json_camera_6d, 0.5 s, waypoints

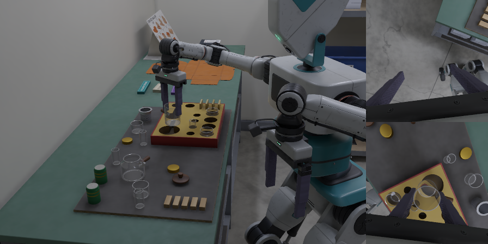R -43 -47 1707, 3 91 41, -72 -26 65, 62. L 252 184 1057, 3 91 41, -31 -38 87, 128. Base. Camera 802, -3 -91 -41
{"right": {"position": [-0.043, -0.047, 1.707], "rotation": [-0.698, 0.314, -0.644, -0.716, -0.263, 0.647], "gripper": 0.062}, "left": {"position": [0.252, 0.184, 1.057], "rotation": [-0.949, 0.160, -0.272, -0.314, -0.384, 0.868], "gripper": 0.128}, "base": [0.000, 0.000, 0.000]}

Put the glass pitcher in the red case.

{"right": {"position": [-0.047, -0.095, 1.819], "rotation": [-0.981, 0.112, -0.157, -0.189, -0.396, 0.898], "gripper": 0.059}, "left": {"position": [0.252, 0.184, 1.057], "rotation": [-0.949, 0.160, -0.273, -0.314, -0.383, 0.868], "gripper": 0.128}, "base": [0.000, 0.000, 0.000]}
